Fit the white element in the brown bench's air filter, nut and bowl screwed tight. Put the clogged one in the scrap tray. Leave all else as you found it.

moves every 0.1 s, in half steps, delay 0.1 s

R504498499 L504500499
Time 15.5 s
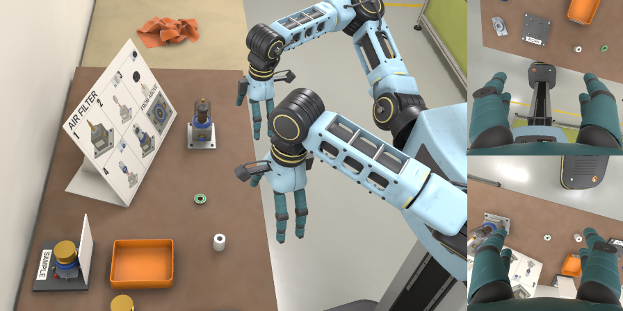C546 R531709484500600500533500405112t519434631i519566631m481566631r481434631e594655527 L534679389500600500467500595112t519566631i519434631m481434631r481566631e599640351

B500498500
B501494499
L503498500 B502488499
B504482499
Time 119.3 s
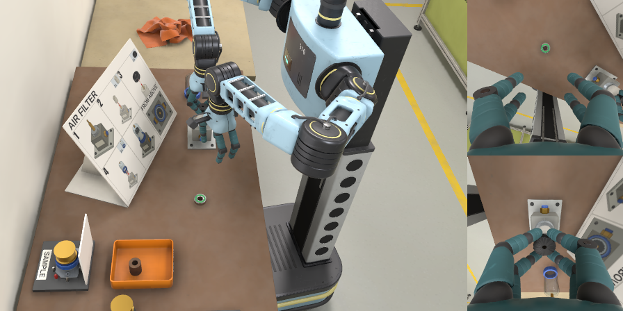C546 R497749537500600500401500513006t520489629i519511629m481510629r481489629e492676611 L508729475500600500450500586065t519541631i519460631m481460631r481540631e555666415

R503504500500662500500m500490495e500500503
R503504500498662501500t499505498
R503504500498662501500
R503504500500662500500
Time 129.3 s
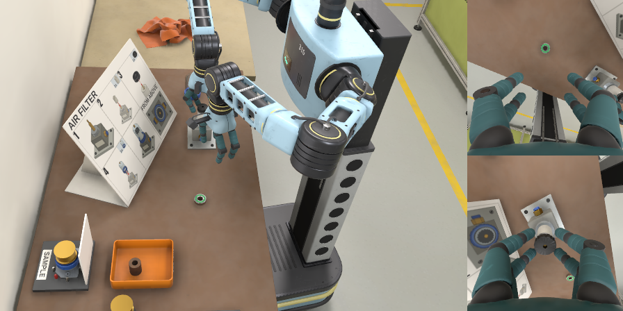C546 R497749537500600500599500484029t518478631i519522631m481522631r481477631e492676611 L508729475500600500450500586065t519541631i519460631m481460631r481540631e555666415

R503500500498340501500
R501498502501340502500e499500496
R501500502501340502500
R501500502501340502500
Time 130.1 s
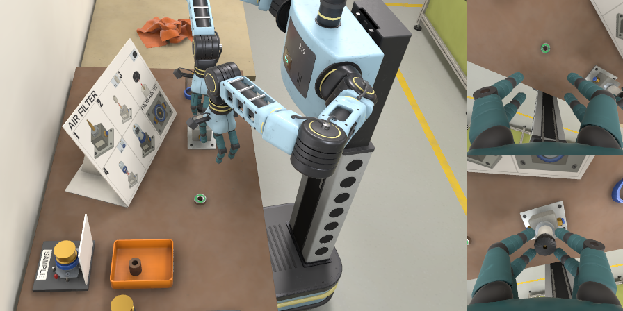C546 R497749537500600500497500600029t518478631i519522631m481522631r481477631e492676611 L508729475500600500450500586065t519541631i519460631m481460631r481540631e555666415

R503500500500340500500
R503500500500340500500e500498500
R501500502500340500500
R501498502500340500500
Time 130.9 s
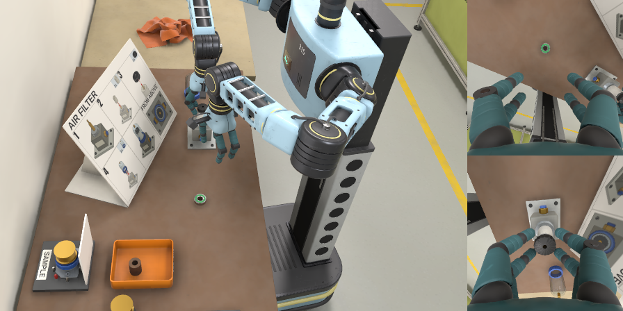C546 R497749537500600500402500479029t518478631i519522631m481522631r481477631e492676611 L508729475500600500450500586065t519541631i519460631m481460631r481540631e555666415

R503500500500340500500t500501500m500499500
R503498500500340500500t500505499i500494499m500494499r500506499e500498500
R503498500500348500500t500502500i500498500m500498500r500502500
R501498502500390500500t500505498i500494498m500494498r500506498
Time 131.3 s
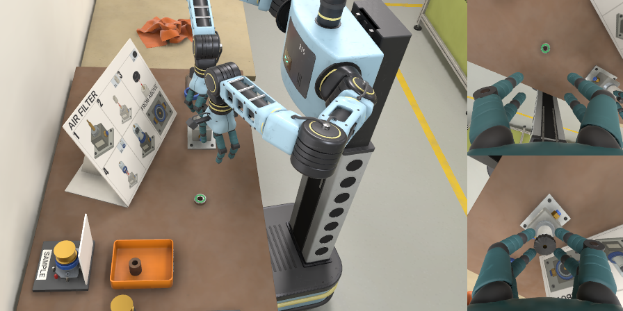C546 R497749537500600500454500411024t518480631i519520631m481520631r481479631e492676611 L508729475500600500450500586065t519541631i519460631m481460631r481540631e555666415

R501500502500436500500t500499500i500501500m500501500r500499500
hold
Rr500498501
hold
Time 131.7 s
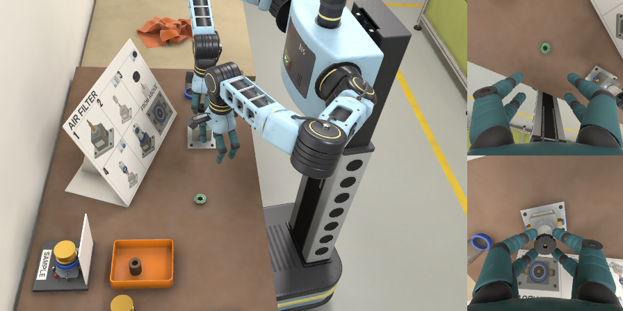C546 R497749537500600499490499401022t518481631i519519630m481519630r481480630e492676611 L508729475500600500450500586065t519541631i519460631m481460631r481540631e555666415

hold
R503498500501502502500t500502500i500498500m500498500r500503500
R503498500501504502500t500505499i500493498m500493498r500507498
R503498500500508500500t500504500i500496500m500496500r500504500
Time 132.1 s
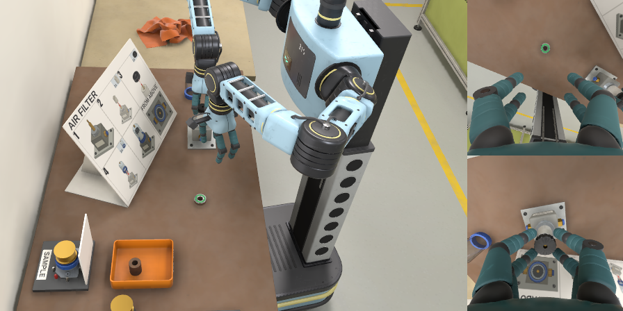C546 R497749537500600500490500400021t518482631i519519630m481518631r481482631e492676611 L508729475500600500450500586065t519541631i519460631m481460631r481540631e555666415

R501500502500518500500t500504501i500497501m500496501r500504501
R501500502500556500500t500501500i500500501m500499500r500501500
R501500502500600500500t500510496i500485494m500485494r500515494e500496500
R503500500500634500500t501517491i500475487m500474486r500525487
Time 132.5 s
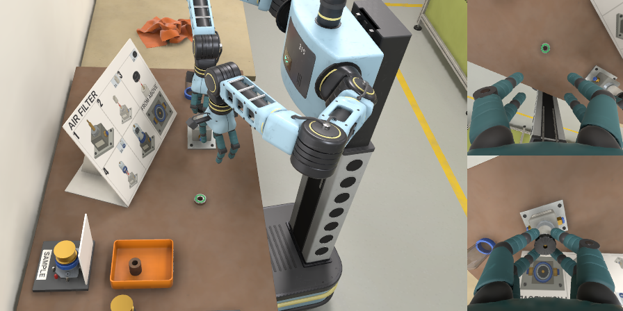C546 R497749537500600500466500406013t518485630i519515630m481514630r481486630e492676611 L508729475500600500450500586065t519541631i519460631m481460631r481540631e555666415

R501498502500650500500t500515493i500478489m500478489r500522489
R501498502500656500500t500513495r500520491
R503496500498660501500t499511496i500482492m500484492r500517492
R503496500498660501500t499510497i500484493m500485493r500516493e500498500
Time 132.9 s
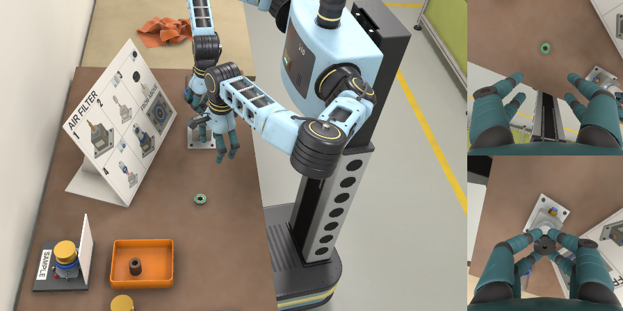C546 R497749537500600500407500463006t519489629i519512629m481510629r481489629e492676611 L508729475500600500450500586065t519541631i519460631m481460631r481540631e555666415

R503496500498660501500t499508497i500485494m500486494r500514494
R503498500498660501500t499507498i500487495m500488496r500512495
R501498502500660500500t499505498i500490496m500491497r500509496e500498500
R501498502500660500500t500503499i500493497m500493497r500507497
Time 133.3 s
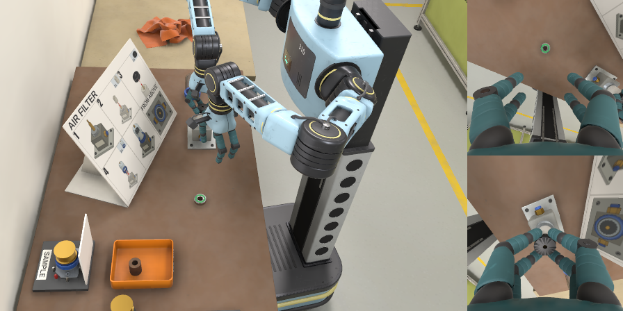C546 R497749537500600500412500548008t519488630i519512630m481511630r481489630e492676611 L508729475500600500450500586065t519541631i519460631m481460631r481540631e555666415

R501498502500660500500t500502499i500495498m500496498r500504498
R501498502500660500500t500501500i500497499m500498499r500502499
R501498502498660501500i500498499m500499499e500500497
R503498500500660500500i500497499m500498499
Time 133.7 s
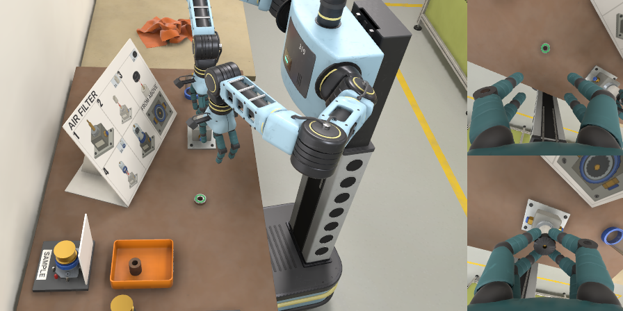C546 R497749537500600500481500598010t519487630i519513630m481512630r481487630e492676611 L508729475500600500450500586065t519541631i519460631m481460631r481540631e555666415

R503500500500660500500
R501500502500660500500t499503499i501496499m501496499r501505499e500498500
R501498502500660500500m501496499
R501498502500658500500
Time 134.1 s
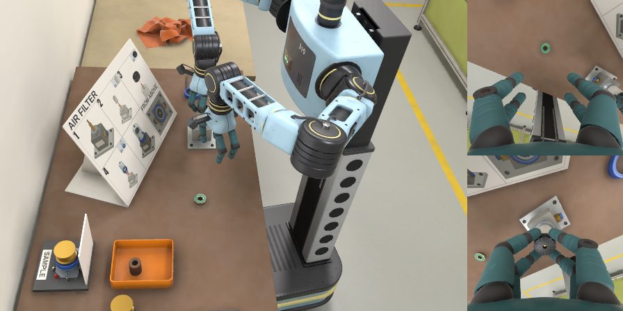C546 R497749537500600500564500577010t519487630i519513630m481512630r481487630e492676611 L508729475500600500450500586065t519541631i519460631m481460631r481540631e555666415

R501500502500658500500t500502499i501497499m501497499r501503499
R501500502500660500500i501498499m501498499r501502499e499500496
R501500502500660500500t500501500i501499499m501499500r501501500
R501500502500660500500i501499499m501499500r501500500
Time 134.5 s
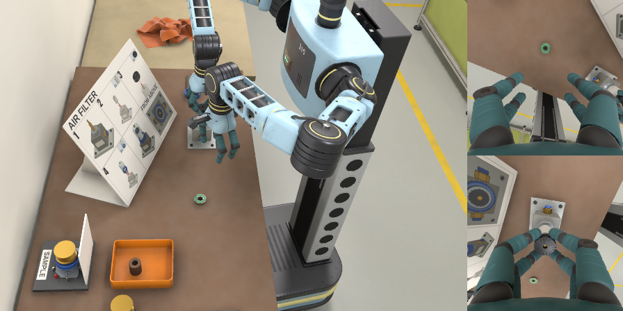C546 R497749537500600500600500501011t519487630i519514630m481513630r481487630e492676611 L508729475500600500450500586065t519541631i519460631m481460631r481540631e555666415

R501500502500660500500i501497499m501498499r501502499e499500496
R501500502500660500500i501497499m501498499r501502499
R501500502500652500500i501498500m501499500r501501500
R501500502500610500500t500501500i500499500
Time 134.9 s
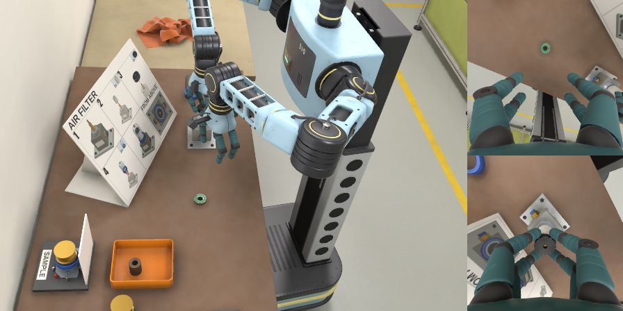C546 R497749537500600500565501424011t519487631i519514630m481513630r481487630e492676611 L508729475500600500450500586065t519541631i519460631m481460631r481540631e555666415

Rt500499500i500501500m500501500r500499500
Rt500496500i500504500m500504500r500496500
R501500502500504500500t500499500i500501500m500501500r500499500
R503498500500496500500t500498500i500502500m500502500r500497500
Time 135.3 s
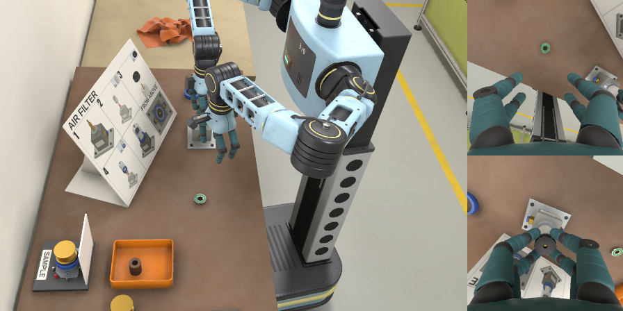C546 R497749537500600500543501410014t519485631i519515630m481515630r481486630e492677611 L508729475500600500450500586065t519541631i519460631m481460631r481540631e555666415

R503498500500484500500t500494500i500506500m500507500r500493500
R503498500500444500500i500509500m500509500r500491500e500494500
R501500502500400500500t500494500
R501500502500366500500i500503500m500503500r500497500
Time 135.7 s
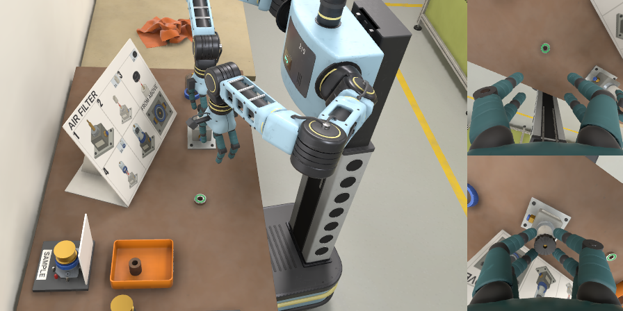C546 R497749537500600500563500423028t519479631i519523631m481522631r481478630e492676611 L508729475500600500450500586065t519541631i519460631m481460631r481540631e555666415

R503500500500350500500
R503498500500344500500e500496500
R503498500500342500500r500500501
R501498502500342500500
